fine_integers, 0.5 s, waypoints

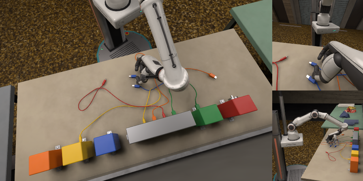R 541 -209 845, -28 -42 -86, -84 54 1, 15, tips 25 41 155, 24 93 157, 9 62 105, -14 57 94, -31 55 84. Base. Camera 815 -380 1510, -29 16 -94, 60 80 -4
54051,-20914,84452,12752,-23285,3385,1461,2455,4136,15488,2423,9283,15671,869,6171,10526,-1408,5687,9394,-3061,5529,8430,0,0,0

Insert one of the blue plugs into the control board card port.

53198,-22087,81885,12725,-23280,3377,1459,2459,4135,15489,2399,9229,15629,838,6227,10570,-1412,5693,9387,-2981,5524,8392,-7,-11,1
